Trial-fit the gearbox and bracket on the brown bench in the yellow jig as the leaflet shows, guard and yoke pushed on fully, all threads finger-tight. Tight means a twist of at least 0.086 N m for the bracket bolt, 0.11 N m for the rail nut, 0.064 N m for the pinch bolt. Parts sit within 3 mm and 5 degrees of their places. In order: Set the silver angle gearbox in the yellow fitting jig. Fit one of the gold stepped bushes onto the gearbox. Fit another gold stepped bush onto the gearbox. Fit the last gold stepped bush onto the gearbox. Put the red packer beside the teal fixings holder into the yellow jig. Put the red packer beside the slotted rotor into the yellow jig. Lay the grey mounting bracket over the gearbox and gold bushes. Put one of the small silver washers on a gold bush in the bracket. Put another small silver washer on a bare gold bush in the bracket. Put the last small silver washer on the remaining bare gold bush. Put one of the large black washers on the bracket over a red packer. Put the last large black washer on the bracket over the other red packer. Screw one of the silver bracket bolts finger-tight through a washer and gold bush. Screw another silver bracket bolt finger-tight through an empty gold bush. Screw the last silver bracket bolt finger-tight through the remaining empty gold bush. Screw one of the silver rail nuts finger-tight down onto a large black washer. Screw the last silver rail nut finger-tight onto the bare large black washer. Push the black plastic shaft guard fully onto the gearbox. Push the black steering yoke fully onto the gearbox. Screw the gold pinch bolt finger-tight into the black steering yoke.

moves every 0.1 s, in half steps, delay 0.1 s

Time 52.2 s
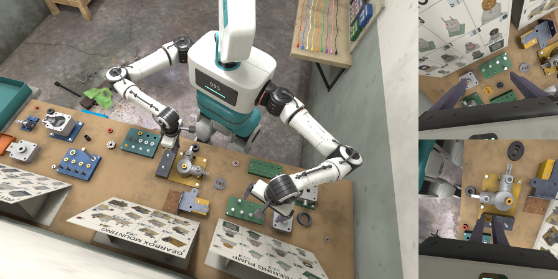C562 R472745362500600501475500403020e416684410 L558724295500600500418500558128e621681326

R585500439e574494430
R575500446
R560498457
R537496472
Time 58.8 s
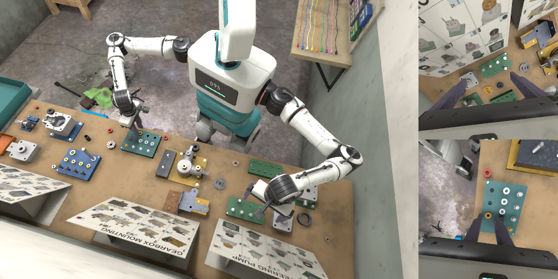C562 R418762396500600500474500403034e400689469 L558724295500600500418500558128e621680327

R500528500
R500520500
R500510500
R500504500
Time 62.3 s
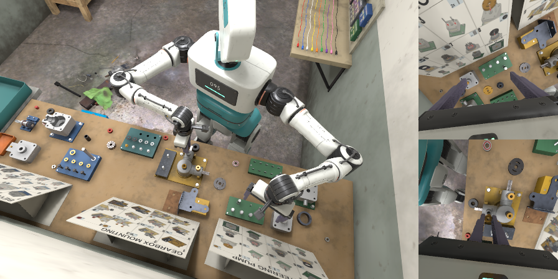C562 R483744364500600500475500403020e420683405 L558724295500600500418500558128e621681326

hold
R498502501
hold
hold
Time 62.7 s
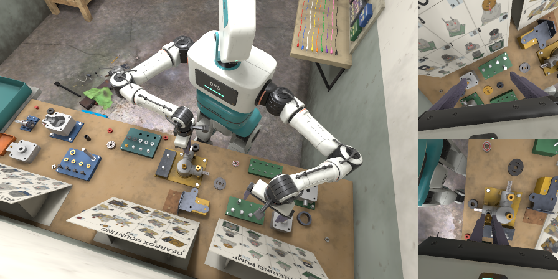C562 R483744364500600500475500403020e420683405 L558724295500600500418500558128e621681326

hold
R500512500
R500526500
R500534500
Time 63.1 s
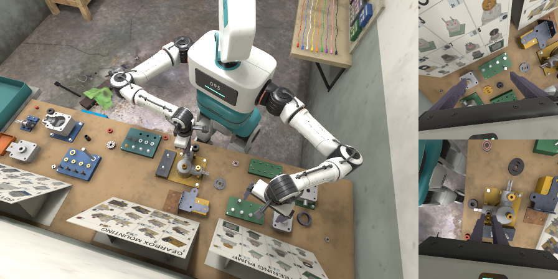C562 R483746364500600500475500403020e420684405 L558724295500600500418500558128e621681326

R500532500
R500526500
R500518500
hold
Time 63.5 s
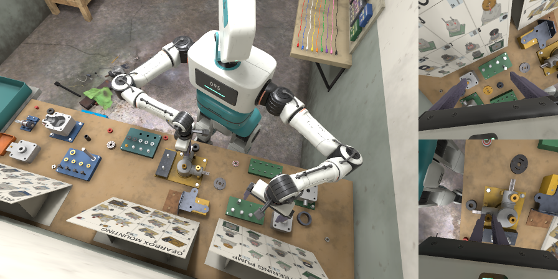C562 R483752364500600500475500403020e420687405 L558724295500600500418500558128e621681326

hold
R498502501
hold
R498502501501500502511
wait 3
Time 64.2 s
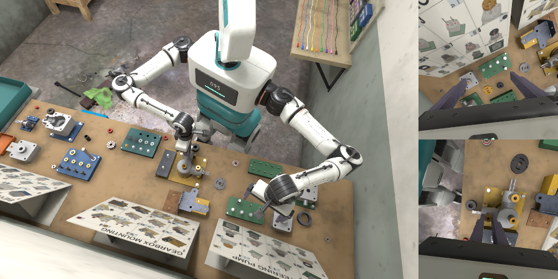C562 R483753364500600500475500403020e420688405 L558724295500600500418500558128e621681326

hold
hold
hold
hold
R499486498
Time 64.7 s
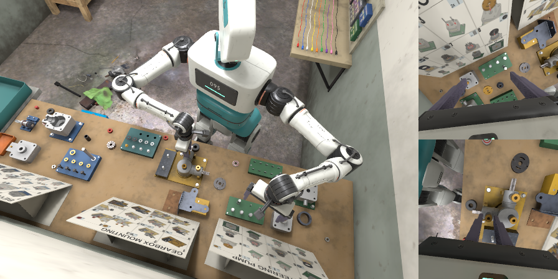C562 R483753364500600500475500403031e420688405 L558724295500600500418500558128e621681326

R499470498
R500444500
R501424502500504500500
R496424505500516500500
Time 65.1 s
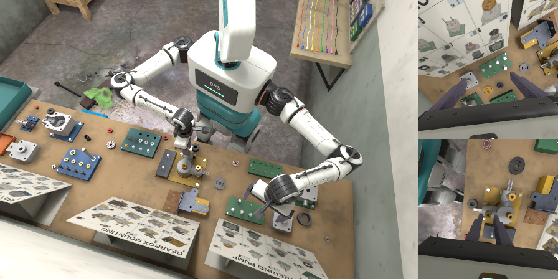C562 R482744364500600500475500403031e420685405 L558724295500600500418500558128e621681326

R489438512500532500509
R478462521500554500500e480470524
R472484527500572500500
R467496530500582500500
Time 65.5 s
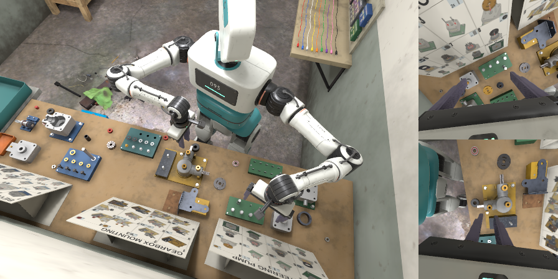C562 R479733367500600500446499416031e418677408 L558724295500600500418500558128e621681326

R465500531500588500500
R466500533500590500500
R466500533502590499500
R466500533502590499500
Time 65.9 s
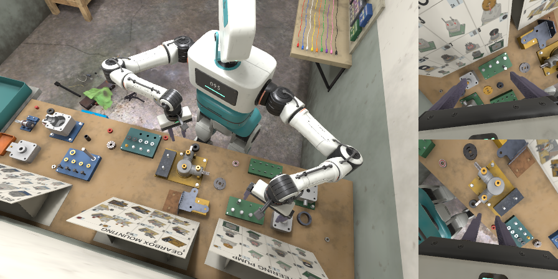C562 R472733374500600499406499466040e412676416 L558724295500600500418500558128e621681327

R465500531500590500500
R465500534500590500500e477488550
R465500534502590499500e480486551
R466500533502590499500
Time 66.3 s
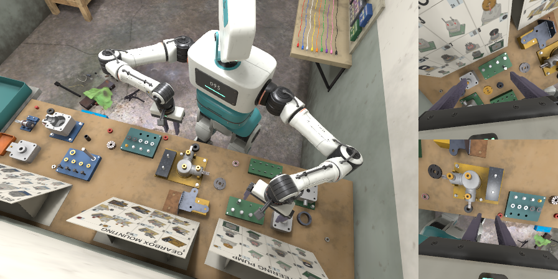C562 R464733382500600499406500533040e406674427 L558724295500600500418500558128e621680327

R465500531501590502500
R465500531501590502500
R466500533500590500500
R468504532500584500500
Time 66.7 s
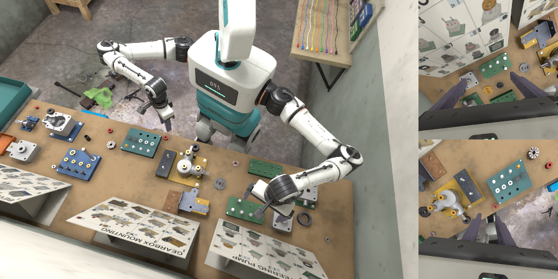C562 R457733389500600500448500585040e402673438 L558724295500600500418500558128e621680327

R472512527500576500500
R478530518500556500500
R485548514500536500500
R493558507500518500500e498522511
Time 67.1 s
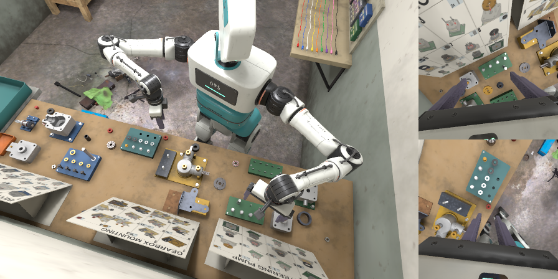C562 R451737394500600500495500600040e400675448 L558724295500600500418500558128e621680327

R497562502e499518503
R500562500500500500500e501522497
R500562500500500500500e499530498
R500560500
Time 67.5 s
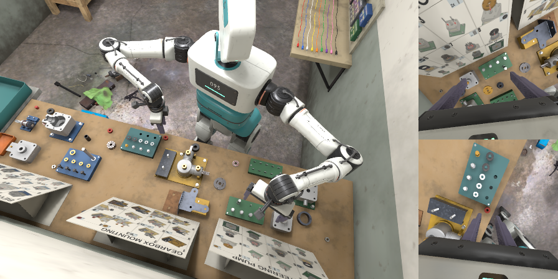C562 R451751394500600500500500600040e400680450 L558724295500600500418500558128e621681327

R500560500
R501548497
R500534500
R500520500
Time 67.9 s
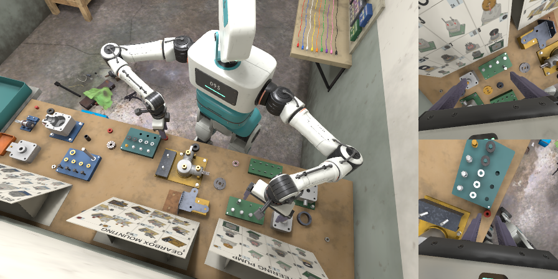C562 R451762394500600500500500600040e400686449 L558724295500600500418500558128e621680327

R500510500
hold
R500500500
hold
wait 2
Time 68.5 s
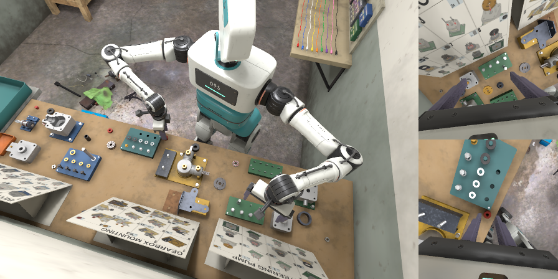C562 R451765394500600500500500600040e400688449 L558724295500600500418500558128e621680327

R501510497
R500522496
R500530496
R501532497
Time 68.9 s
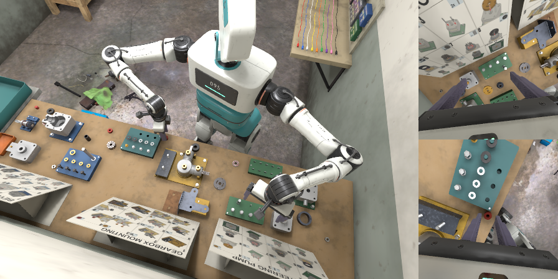C562 R451768394500600500500500600040e400689448 L558724295500600500418500558128e621680327

R502528499
R500520500
R500510500
R500504500
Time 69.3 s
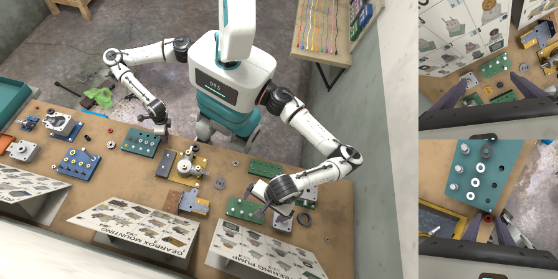C562 R451773394500600500500500600040e400692447 L558724295500600500418500558128e621680327

hold
R500500500500500500460
hold
hold
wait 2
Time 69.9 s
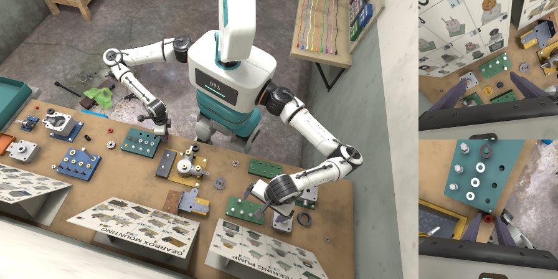C562 R451773393500600500500500600035e400692448 L558724295500600500418500558128e621680327

hold
hold
hold
R500488500
R500470500
